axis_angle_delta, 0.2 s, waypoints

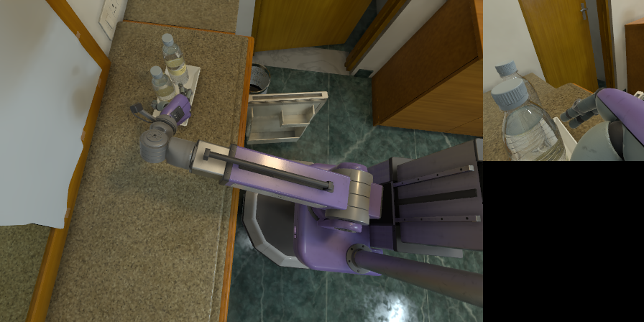R 604 -264 893, 50 -61 -61, -77 -64 0, 81, tips 15 -1 122, 24 94 122, 6 97 123, -9 31 78, -19 32 71. Camera 379 104 1613, -3 -25 -97, -99 -10 5

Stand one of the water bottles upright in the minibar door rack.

position: 1.6 -2.0 -0.8; rotation: -0.40 -0.54 0.74 0.1; gripper: 8.0; thumb: 0.0 0.1 0.0; index: 0.0 0.0 0.0; middle: 0.0 -0.1 0.0; ring: 0.0 0.0 -0.1; little: 0.0 0.0 0.0
